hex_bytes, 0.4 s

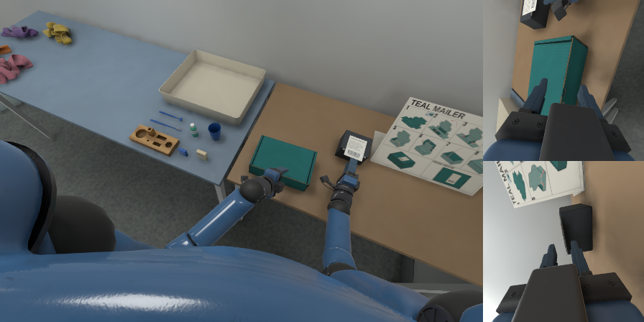R 461 793 429, 45 3 89, -1 100 -3, 30. L 155 761 349, 55 66 50, -25 71 -66, 62. Base. Camera 1671, 0 87 49, 100 0 0

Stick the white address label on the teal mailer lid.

8028018B58077FE80BAE480080080080080080057C800800800
